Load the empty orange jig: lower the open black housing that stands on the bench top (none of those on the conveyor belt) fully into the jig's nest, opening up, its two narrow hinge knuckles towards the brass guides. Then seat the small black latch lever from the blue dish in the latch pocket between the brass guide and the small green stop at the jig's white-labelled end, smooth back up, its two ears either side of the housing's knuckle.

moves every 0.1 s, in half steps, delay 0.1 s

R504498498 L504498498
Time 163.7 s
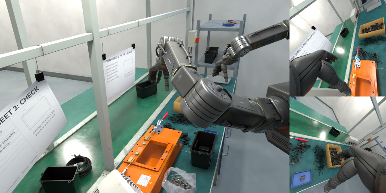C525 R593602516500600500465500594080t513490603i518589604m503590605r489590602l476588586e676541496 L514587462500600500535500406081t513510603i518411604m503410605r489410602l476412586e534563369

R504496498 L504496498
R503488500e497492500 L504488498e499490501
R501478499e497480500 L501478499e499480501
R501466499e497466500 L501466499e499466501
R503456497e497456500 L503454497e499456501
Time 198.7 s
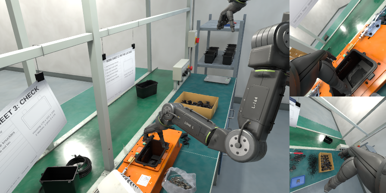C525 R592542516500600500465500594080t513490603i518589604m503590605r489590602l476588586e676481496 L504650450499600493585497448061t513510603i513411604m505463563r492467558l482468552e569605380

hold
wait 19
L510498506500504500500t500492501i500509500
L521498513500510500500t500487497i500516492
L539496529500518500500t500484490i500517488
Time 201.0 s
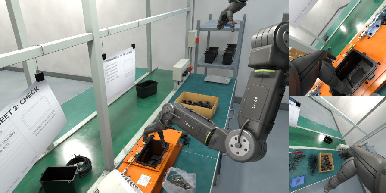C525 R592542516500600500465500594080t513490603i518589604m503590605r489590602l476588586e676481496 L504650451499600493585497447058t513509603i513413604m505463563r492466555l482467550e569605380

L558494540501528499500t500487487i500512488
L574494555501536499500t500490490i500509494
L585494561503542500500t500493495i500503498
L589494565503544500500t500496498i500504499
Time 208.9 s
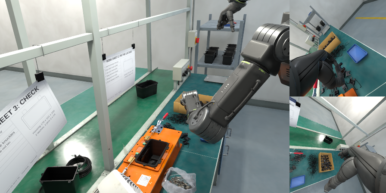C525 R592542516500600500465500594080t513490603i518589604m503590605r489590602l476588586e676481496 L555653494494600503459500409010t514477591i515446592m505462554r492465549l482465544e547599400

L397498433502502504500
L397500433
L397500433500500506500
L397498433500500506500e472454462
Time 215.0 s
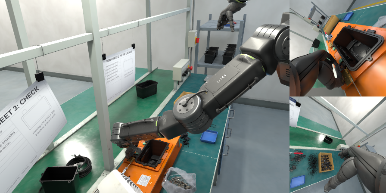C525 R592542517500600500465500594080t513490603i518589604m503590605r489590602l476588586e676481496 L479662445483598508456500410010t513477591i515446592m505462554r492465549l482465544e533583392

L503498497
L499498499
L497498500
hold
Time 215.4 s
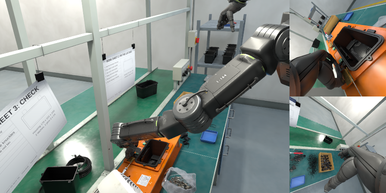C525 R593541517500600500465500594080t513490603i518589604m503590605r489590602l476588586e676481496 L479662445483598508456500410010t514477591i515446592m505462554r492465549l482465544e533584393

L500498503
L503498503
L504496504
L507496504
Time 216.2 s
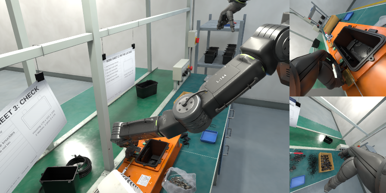C525 R592542516500600500465500594080t513490603i518589604m503590605r489590602l476588586e676481496 L479662446483598508456500410010t513477591i515446592m505462554r492465549l482465544e533584394

L508498494
hold
Lt502497499
hold
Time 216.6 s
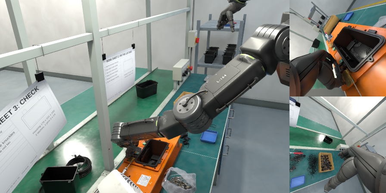C525 R592542517500600500465500594080t513490603i518589604m503590605r489590602l476588586e676481496 L480662445483598508456500410010t512477591i515446592m505462554r492465549l482465544e533584393

hold
L503498497
hold
L500498497
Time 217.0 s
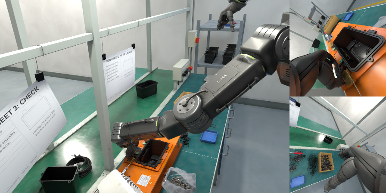C525 R592542517500600500465500594080t513490603i518589604m503590605r489590602l476588586e676481496 L479662445483598508456500410010t513477591i515446592m505462554r492465549l482465544e533584393

L501498496
hold
hold
L505498497
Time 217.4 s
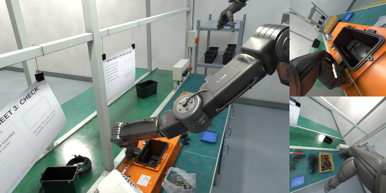C525 R592542517500600500465500594080t513490603i518589604m503590605r489590602l476588586e676481496 L479662445483598508456500410010t514477591i515446592m505462554r492465549l482465544e533584393

hold
L507498495
hold
hold
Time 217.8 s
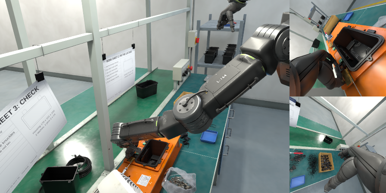C525 R592542517500600500465500594080t513490603i518589604m503590605r489590602l476588586e676481496 L479662445483598508456500410010t513477591i515446592m505462554r492465549l482465544e533584393

L505498497
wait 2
L505496497503500505500t503497498i501505498
L507496498505500510500
L507494498505500512500
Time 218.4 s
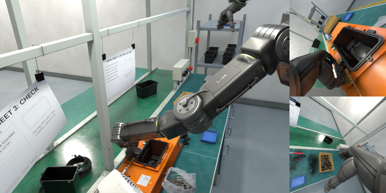C525 R592542517500600500465500594080t513490603i518589604m503590605r489590602l476588586e676481496 L479662445483598508456500410010t513477591i515446592m505462554r492465549l482465544e533584392

L508494497505500512500
L510494495
hold
L507496498
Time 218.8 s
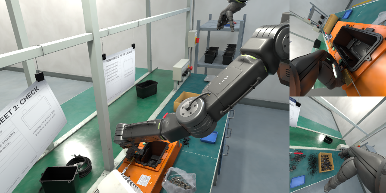C525 R592541516500600500465500594080t513490603i518589604m503590605r489590602l476588586e676481496 L480661445476597511456499410010t515477590i515446592m505462554r492465549l482465544e535584387

hold
Le496496502
hold
hold
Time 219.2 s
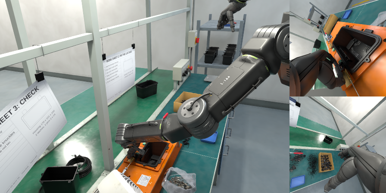C525 R592542517500600500465500594080t513490603i518589604m503590605r489590602l476588586e676481496 L480661445476596511456499410010t515477590i515446592m505462554r492465549l482465544e535584387

hold
hold
hold
Lt499498499i500503499
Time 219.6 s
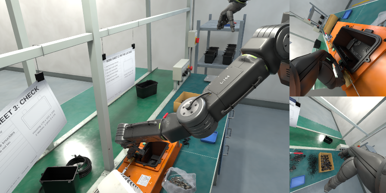C525 R593541516500600500465500594080t513490603i518589604m503590605r489590602l476588586e676481496 L480661445476596511456499410010t516477590i515446592m505462554r492465549l482465544e534583387

Lt499500500i500501500
Lt500501500i500499500
Lt500502500i500498500
Lt500503500i500498500
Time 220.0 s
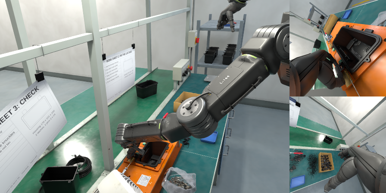C525 R592542517500600500465500594080t513490603i518589604m503590605r489590602l476588586e676481496 L480661445476596511456499410012t515478591i515445592m505462554r492465549l482465544e534583387

Lt500504500i500497499
Lt499506500i499494499m500501503r500500502l500500501
Lt499503500m500501505l501502503
Lm500501506r500501505
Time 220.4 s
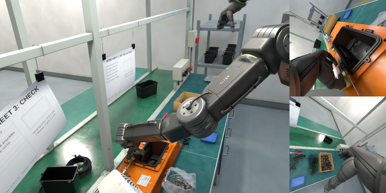C525 R593541517500600500465500594080t513490603i518589604m503590605r489590602l476588586e676481496 L480661445476596511456499410019t515483591i514440591m505463556r492465549l482465544e534583387

Lm500500505l500501502
L500494500r500501504l500500501
L495486506m500500502l500500501
L488484516l500500501
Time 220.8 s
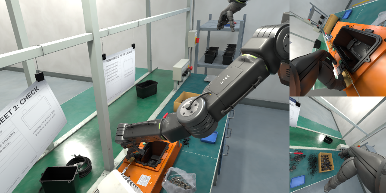C525 R592541516500600500465500594080t513490603i518589604m503590605r489590602l476588586e676481496 L480661445476596511456499410020t514483591i514438591m505463561r492466554l482467547e534583387

L483488531500498500500l500500501
L484494536501496499500l500500501
L485496535l500500501
L492498525500496500500l500500501
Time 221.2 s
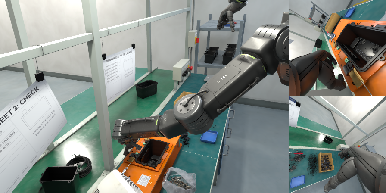C525 R592542517500600500465500594080t513490603i518589604m503590605r489590602l476588586e676481496 L477659451476597511457500410020t514483591i514438591m505463562r492466555l482467548e532583393

L497498513l500500501
Ll500500501
hold
hold
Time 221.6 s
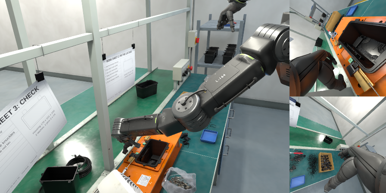C525 R593541516500600500465500594080t513490603i518589604m503590605r489590602l476588586e676481496 L476659452476597511458500409020t514483591i514438591m505463562r492466555l482467549e532584395

hold
L503506500
L506512500
L510516498
L514512496
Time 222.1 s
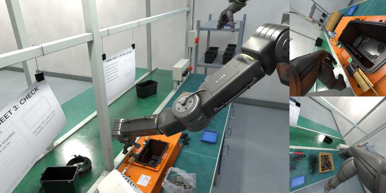C525 R592542517500600500465500594080t513490603i518589604m503590605r489590602l476588586e676481496 L476661452476597511458500409020t514483591i514438591m505463562r492466555l482467550e532584396

L515508495
L514502493
L514500493
L512498495
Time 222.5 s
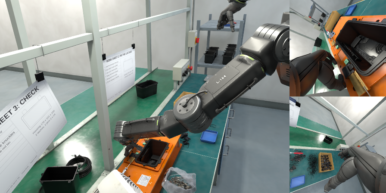C525 R592541516500600500465500594080t513490603i518589604m503590605r489590602l476588586e676481496 L478663452476596511458500409020t514483591i514438591m505463562r492466555l482467550e533585395

hold
hold
hold
L501490499
